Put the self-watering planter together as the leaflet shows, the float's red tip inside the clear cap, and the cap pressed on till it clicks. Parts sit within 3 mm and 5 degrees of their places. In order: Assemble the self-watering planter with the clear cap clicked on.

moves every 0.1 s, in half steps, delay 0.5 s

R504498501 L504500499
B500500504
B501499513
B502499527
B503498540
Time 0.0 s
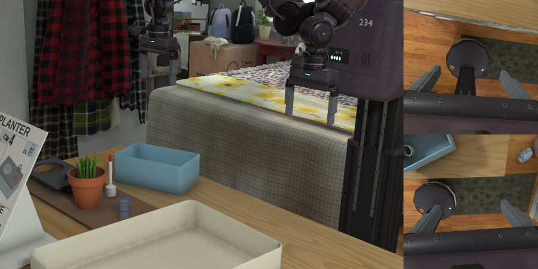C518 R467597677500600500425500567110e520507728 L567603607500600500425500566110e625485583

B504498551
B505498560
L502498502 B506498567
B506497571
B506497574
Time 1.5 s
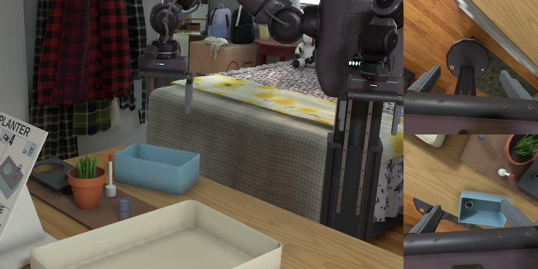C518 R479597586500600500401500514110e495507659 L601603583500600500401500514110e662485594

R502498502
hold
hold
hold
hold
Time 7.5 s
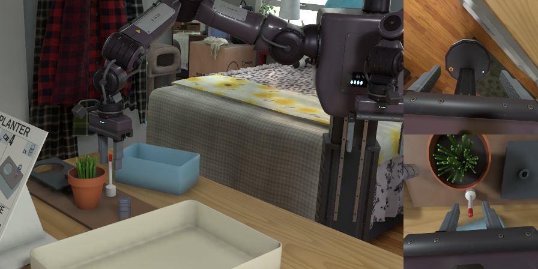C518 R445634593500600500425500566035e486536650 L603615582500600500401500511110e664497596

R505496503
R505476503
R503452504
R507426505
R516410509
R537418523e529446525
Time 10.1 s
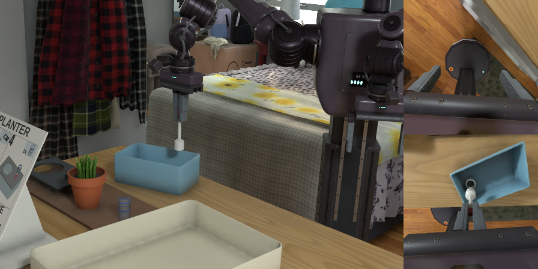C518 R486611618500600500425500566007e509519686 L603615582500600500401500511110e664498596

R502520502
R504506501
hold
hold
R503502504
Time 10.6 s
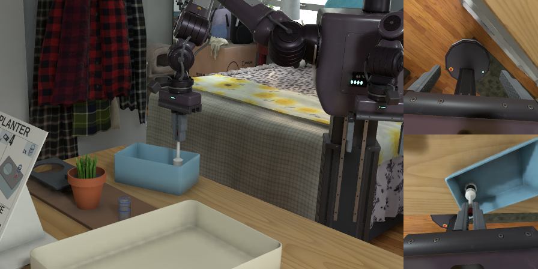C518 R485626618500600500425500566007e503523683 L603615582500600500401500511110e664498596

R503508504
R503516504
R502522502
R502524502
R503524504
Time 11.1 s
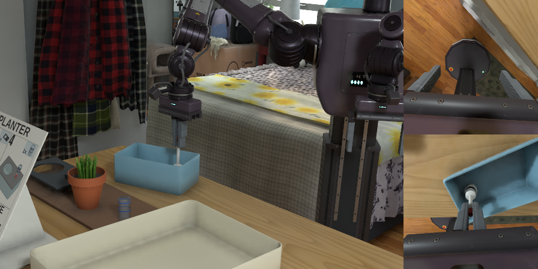C518 R486627617500600500425500566007e502524682 L603615582500600500401500511110e664498596

R502514502
hold
hold
R503500504500500500539
hold
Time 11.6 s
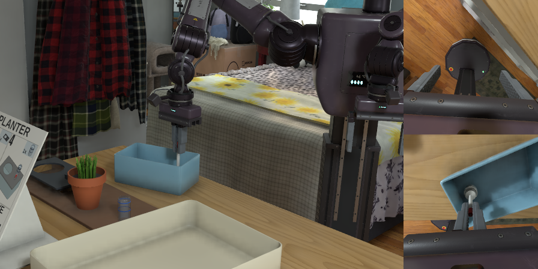C518 R486633618500600500425500566007e500525681 L603615582500600500401500511110e664498596

hold
hold
hold
hold
hold
hold
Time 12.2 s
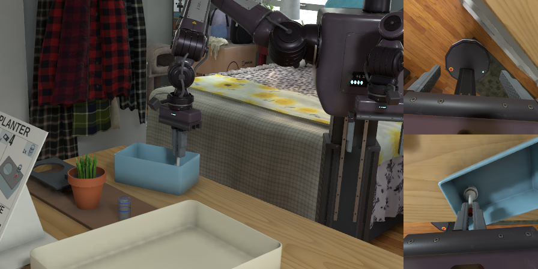C518 R486634618500600500425500566010e500526680 L603615582500600500401500511110e664498596

R500484500
R500458500
R485438499
R460432496
R433448491
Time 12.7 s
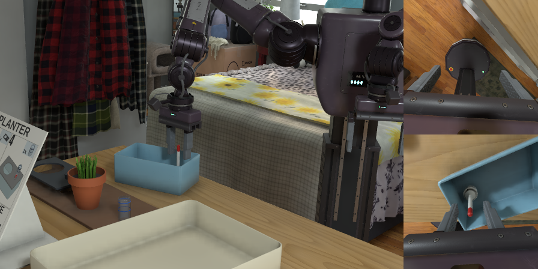C518 R486634618500600500425500566046e500526680 L603615582500600500401500511110e664498596

R412482487
R401506483
R399514484
R399516486
R401514485
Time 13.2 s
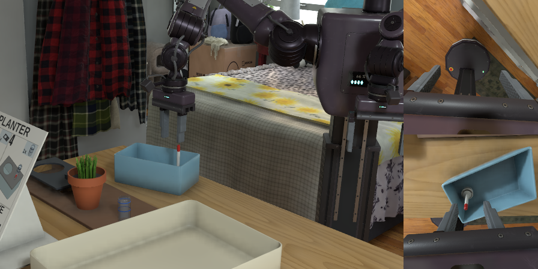C518 R475620616500600500425500566046e502522681 L604615582500600500401500511110e664497596

R399514486
R399516484e463538428
R410514488
R431510492
R448508494
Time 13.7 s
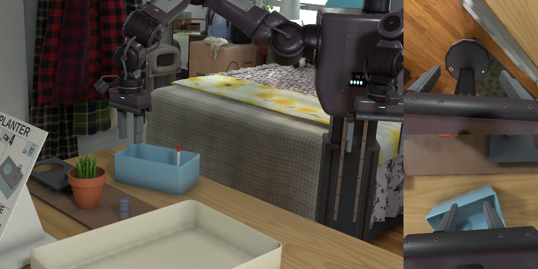C518 R449624611501600500425501566046e492528667 L603615582500600500401500511110e664497596

R454506495
R456506497
R456506495
R466504495
hold
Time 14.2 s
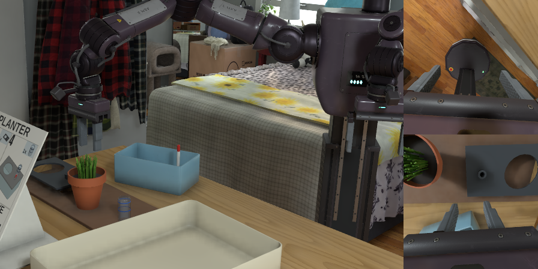C518 R427627606501600500425500566046e485537650 L603615582500600500401500511110e664497596

R500498502
hold
hold
R504522501
R502546500
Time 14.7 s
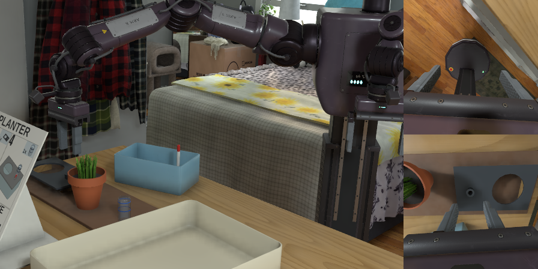C518 R417629604500600500425500566046e485541637 L603615582500600500401500511110e664497596

R500558500
R502556498
R504550499
R504538501
R503518504
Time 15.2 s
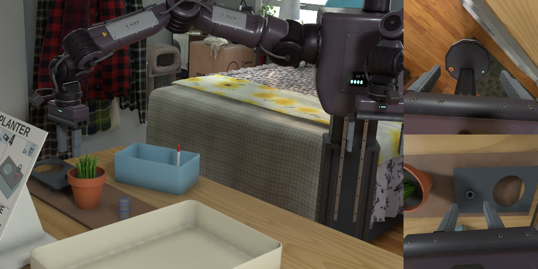C518 R417634604500600500425500566046e484543637 L603615582500600500401500511110e664497596

hold
R504496501
hold
hold
hold
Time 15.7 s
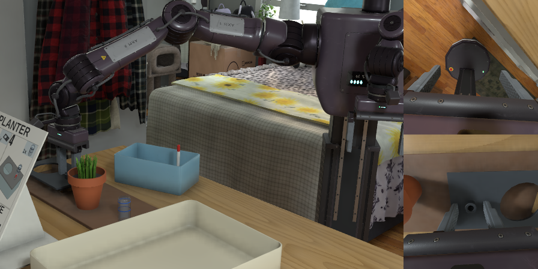C518 R416646604500600500425500566046e483549635 L603615582500600500401500511110e664497596

hold
hold
hold
R505496503500500500460
R505496503500500500460
R505498503500500500460
hold
R504496501498500500465
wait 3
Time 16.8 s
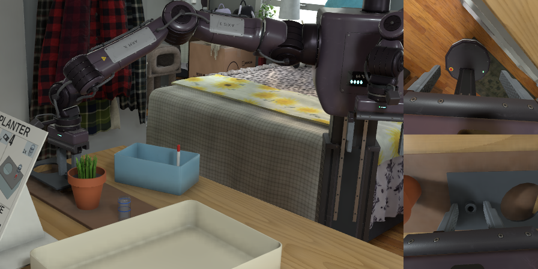C518 R417646604500600500425500566035e483549635 L603615582500600500401500511110e664497596

R505484503
R505458503
R511440506500500502500
R526434509e502478528
R537436511e500486541
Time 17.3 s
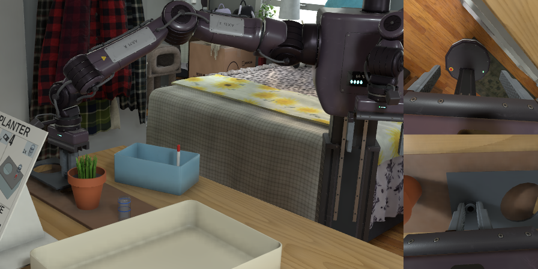C518 R417646603500600500425500566020e483549635 L603615582500600500401500511110e664497596

R542450514502496500500e503484544
R544468514502492500500e507478544
R546482513500490500500e508476541
R548484515500490500500
R557482517500488500500
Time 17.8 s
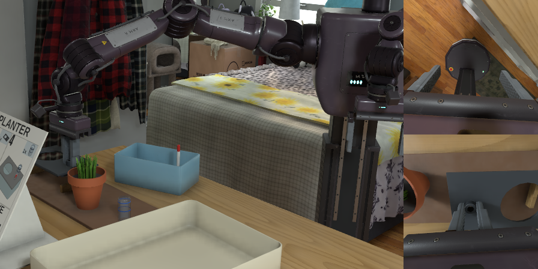C518 R419634604500600499425500566020e484544644 L603615582500600500401500511110e664497596

R576480521500486500500
R595480524500484500500
R601482526500484500500
R604482528502484498500
R603480526502484498500
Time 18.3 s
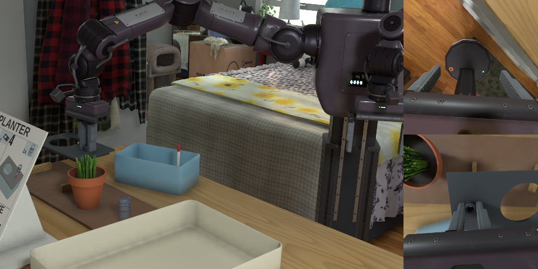C518 R431627607500600500420500560020e486537657 L603615582500600500401500511110e664497596

R601480524500484500500
R599480523500484500500
R590482522500484498500
R569484517500488500500
R543490510500492500500
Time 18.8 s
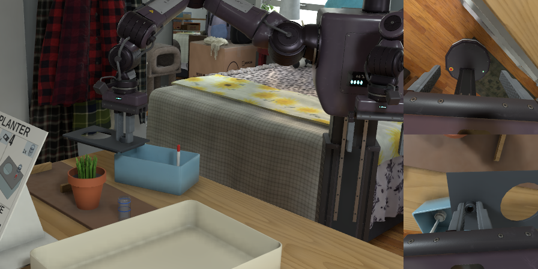C518 R456623614500600500412500548020e496526675 L603615582500600500401500511110e664497596

R519494504
hold
hold
hold
hold
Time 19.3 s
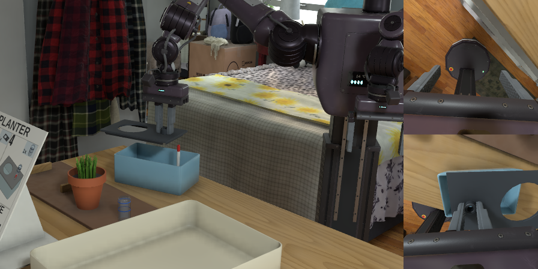C518 R479619621500600500407500536020e506522686 L604615582500600500401500511110e664497596

R517506494
R530514488
R530518486
R522520489
R513524495
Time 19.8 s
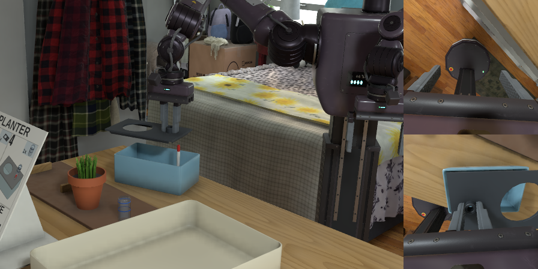C518 R480618621500600500406500535020e506522686 L603615582500600500401500511110e664497596

R506526501
R505528503
R502530502
R502526502
R502518502
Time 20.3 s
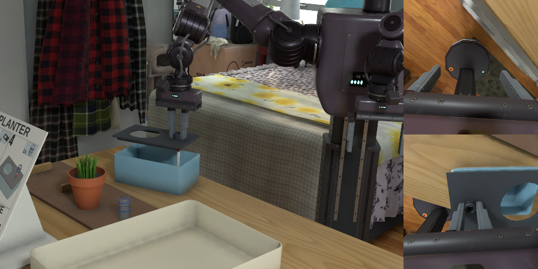C518 R486623618500600500406500535020e503525684 L603615582500600500401500511110e664497596

R500514502
R502512502
R503508504
hold
hold
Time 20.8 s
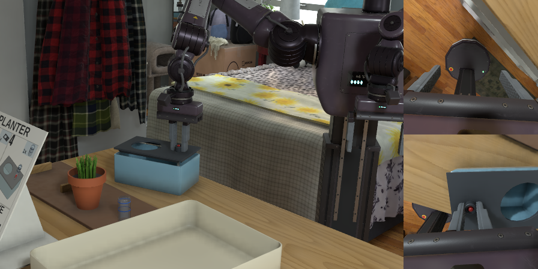C518 R486631618500600500406500535020e500527682 L603615582500600500401500511110e664497596

R502500502500500500536
hold
hold
hold
hold
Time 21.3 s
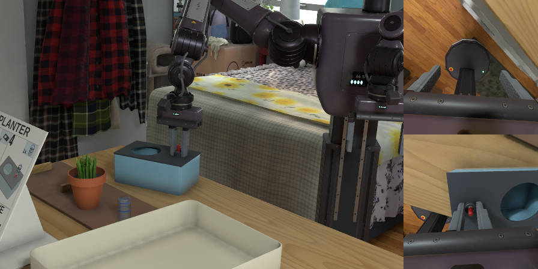C518 R486634618500600500406500535020e499527682 L603615582500600500401500511110e664497596

hold
R502482502
R500456498
R489444478500498500500
R475448448500494500500
R462470422500490500500
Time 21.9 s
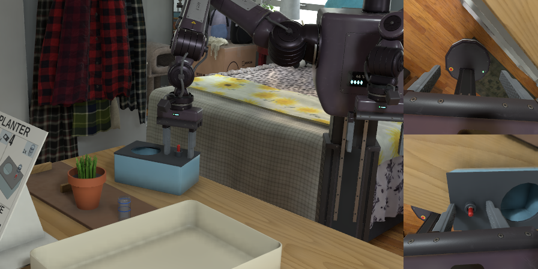C518 R486634618500600500406500535056e499527681 L603615582500600500401500511110e664497596

R455496407500488500500e448520413
R452514404500488500500e451522402
R454516405500488502500e452546406
R461514416500488502500e459558419
R468510435498492500500e472548434
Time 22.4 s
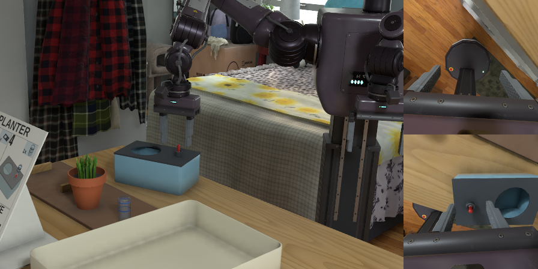C518 R482623610500600499405500532056e496528676 L604615582500600500401500511110e664497596

R474508450498494500500e488518441
R474506454498494502500e501488436
R472508444498492502500e516462417
R468510433498492502500e526454399
R470510431500492500500
